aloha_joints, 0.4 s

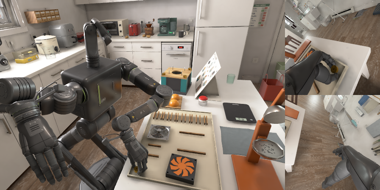R joints 71 126 -36 131 101 -73 37, 275 -457 1067, 0 0 -100, 94 -35 0, 96, tips 15 -12 123, 21 106 124, 4 106 125, -13 107 122, -28 104 102. L joints 77 -8 -97 100 33 -91 93, 358 -180 774, -1 0 -100, -96 29 0, 23, tips 15 -27 125, 24 -66 126, 6 -64 126, -10 -40 66, -21 -39 59. Torso joints 216. Base. Camera 676 -637 1452, -44 76 -47, 88 47 -6
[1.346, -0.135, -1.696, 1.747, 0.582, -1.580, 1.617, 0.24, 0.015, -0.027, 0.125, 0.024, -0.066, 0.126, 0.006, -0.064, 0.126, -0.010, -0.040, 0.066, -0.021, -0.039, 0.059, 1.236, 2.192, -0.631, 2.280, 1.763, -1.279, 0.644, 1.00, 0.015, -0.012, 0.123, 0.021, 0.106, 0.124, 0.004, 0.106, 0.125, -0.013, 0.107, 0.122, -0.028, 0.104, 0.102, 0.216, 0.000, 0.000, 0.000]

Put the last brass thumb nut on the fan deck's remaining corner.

[1.348, -0.136, -1.676, 1.753, 0.587, -1.596, 1.604, 0.06, 0.016, -0.043, 0.120, 0.023, -0.059, 0.123, 0.006, -0.058, 0.123, -0.010, -0.040, 0.062, -0.021, -0.039, 0.057, 1.237, 2.193, -0.630, 2.280, 1.764, -1.279, 0.643, 1.00, 0.015, -0.012, 0.123, 0.021, 0.106, 0.124, 0.004, 0.106, 0.125, -0.013, 0.107, 0.122, -0.028, 0.104, 0.102, 0.216, 0.000, 0.000, 0.000]
